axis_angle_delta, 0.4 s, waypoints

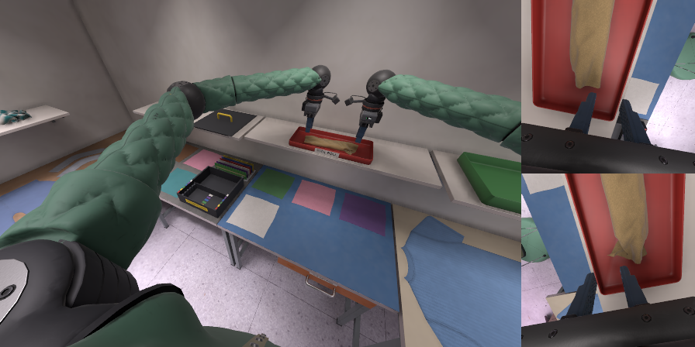R 921 -77 1264, 0 0 -100, 100 -3 0, 36. L 928 137 1263, 0 0 -100, -100 3 0, 36. Base. Camera 147 35 1637, 69 31 -66, 41 -91 0

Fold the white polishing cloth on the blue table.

right position: -7.6 5.8 0.0; gripper: 3.3
left position: -7.5 4.6 0.0; rotation: 0.11 -0.99 -0.10 0.1; gripper: 3.3
base: 0.0 0.0 0.0
